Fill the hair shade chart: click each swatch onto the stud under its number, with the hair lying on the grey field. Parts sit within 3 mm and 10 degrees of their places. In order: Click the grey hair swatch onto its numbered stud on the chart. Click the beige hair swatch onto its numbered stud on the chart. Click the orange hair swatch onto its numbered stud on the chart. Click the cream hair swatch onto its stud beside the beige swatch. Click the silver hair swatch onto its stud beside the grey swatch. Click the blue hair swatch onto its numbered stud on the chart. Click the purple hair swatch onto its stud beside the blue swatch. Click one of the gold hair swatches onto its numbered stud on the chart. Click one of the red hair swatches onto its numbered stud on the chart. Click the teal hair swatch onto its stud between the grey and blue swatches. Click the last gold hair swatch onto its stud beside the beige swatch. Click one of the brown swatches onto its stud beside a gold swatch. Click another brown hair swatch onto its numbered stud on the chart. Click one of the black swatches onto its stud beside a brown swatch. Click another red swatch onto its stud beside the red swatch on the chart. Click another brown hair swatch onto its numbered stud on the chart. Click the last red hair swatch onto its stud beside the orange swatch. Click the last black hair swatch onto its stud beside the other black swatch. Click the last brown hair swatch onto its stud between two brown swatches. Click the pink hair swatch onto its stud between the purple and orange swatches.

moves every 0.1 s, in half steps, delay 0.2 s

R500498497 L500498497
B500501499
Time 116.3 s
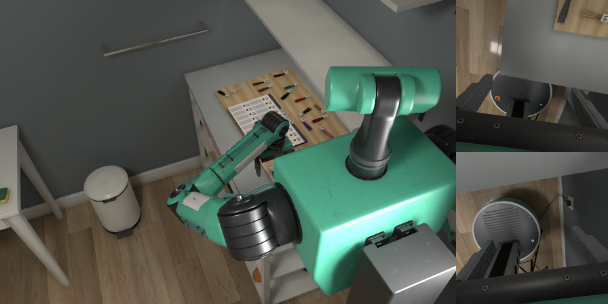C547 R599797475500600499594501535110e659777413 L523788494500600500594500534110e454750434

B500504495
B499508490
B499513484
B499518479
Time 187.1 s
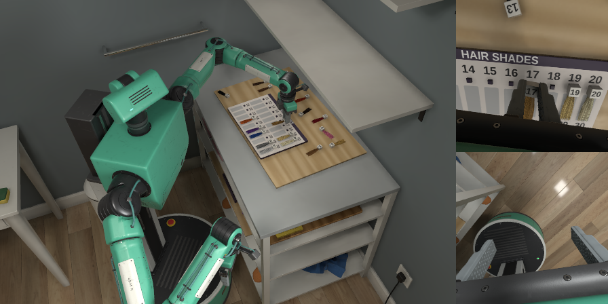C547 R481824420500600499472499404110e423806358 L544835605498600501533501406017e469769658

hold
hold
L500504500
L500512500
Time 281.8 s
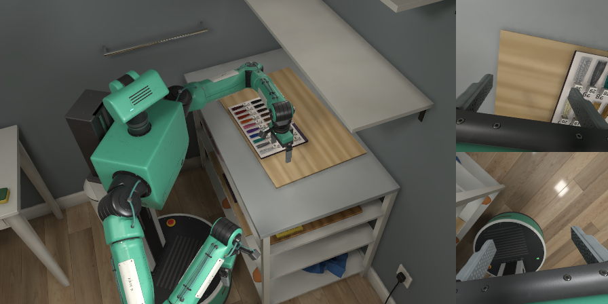C547 R481824420500600499472500404110e423806358 L532817541500600500461500592110e507783628

done
